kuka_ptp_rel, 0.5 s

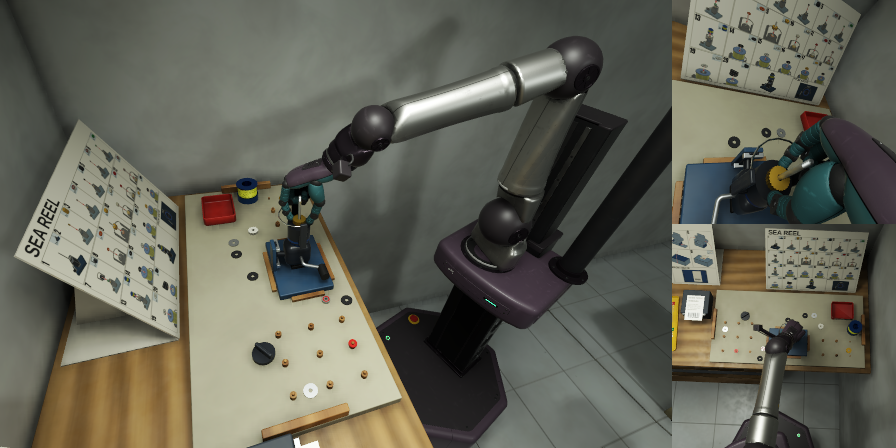R joints 23 6 -2 101 -21 39 40, 491 -229 1028, 6 4 -100, 62 -78 1, 13, tips 13 28 124, 15 68 125, 7 44 65, -9 40 58, -22 39 53. Torso joints 576. Base. Camera 809 231 1484, -52 -57 -64, -79 61 9

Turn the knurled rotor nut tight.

PTP_REL {A1 29.14, A2 5.73, A3 21.37, A4 -5.83, A5 36.12, A6 9.51, A7 -67.28}
GRIP(15.4)
SET_thumb({thumb_x 0.8, thumb_y -1.9, thumb_z 0.0})
SET_middle({middle_x 0.0, middle_y -0.3, middle_z 8.4})
SET_ring({ring_x 0.1, ring_y -0.3, ring_z 5.9})
SET_little({little_x -1.0, little_y -0.4, little_z 4.7})
